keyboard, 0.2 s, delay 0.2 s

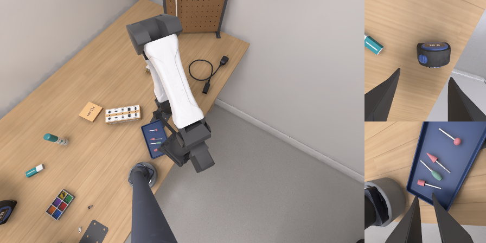R -79 570 117, -43 89 -14, 54 37 75, 21. L -630 506 -86, 0 100 -1, -43 -1 -90, 75. Camera 619, 0 93 36, 100 0 0

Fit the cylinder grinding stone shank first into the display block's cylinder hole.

R> d1 r2 s3 i9 q20 j2
